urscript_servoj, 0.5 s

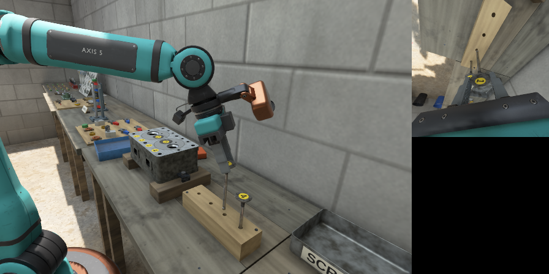R joints 42 -11 109 -6 62 15, 462 -387 996, 21 -30 -93, 82 57 0, 41. Camera 114 -705 1233, 62 70 -35, 76 -66 3
servoj([0.7324, -0.2006, 1.9019, -0.1000, 1.0749, 0.2669])
rq_move(159)

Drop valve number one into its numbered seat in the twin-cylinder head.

servoj([0.5533, -0.2994, 1.8503, -0.1072, 1.2249, 0.2822])
rq_move(182)
